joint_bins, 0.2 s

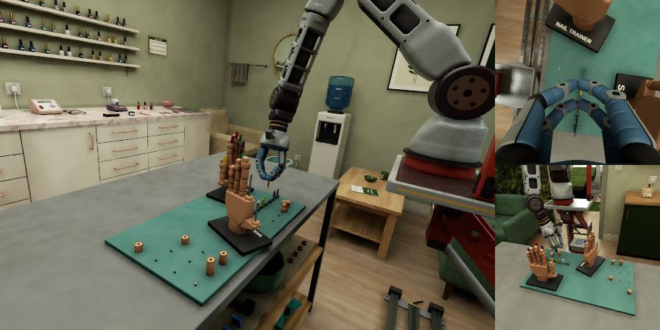R joints -6 43 122 51 25 -52, 622 133 132, -6 33 -94, 99 17 0, 0, tips 18 -7 146, 18 6 146, -18 7 147, -18 -8 146. Torso joints 557. Camera 269 859 412, 49 -82 -30, -84 -53 9

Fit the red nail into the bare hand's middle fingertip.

117 121 124 103 140 137 0 128 128 128 128 128 128 128 128 128 128 128 128 128
